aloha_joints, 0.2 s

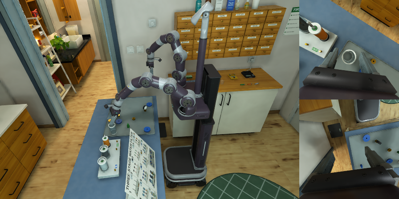R joints 37 -1 15 116 0 50 -37, 300 -370 301, 0 0 -100, 0 100 0, 94. L joints -13 52 11 71 -45 26 -108, 660 124 153, 49 20 -85, 38 -93 0, 65. Torso joints 805. Base. Camera 308 1186 1111, 2 -81 -59, -100 3 -6
[-0.220, 0.915, 0.184, 1.241, -0.780, 0.448, -1.880, 0.70, 0.649, -0.024, 0.269, 2.026, 0.005, 0.867, -0.652, 1.00, 0.805, 0.000, 0.000, 0.000]

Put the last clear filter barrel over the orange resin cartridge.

[-0.228, 0.942, 0.199, 1.220, -0.811, 0.433, -1.842, 0.70, 0.650, -0.024, 0.269, 2.026, 0.005, 0.867, -0.653, 1.00, 0.806, 0.000, 0.000, 0.000]
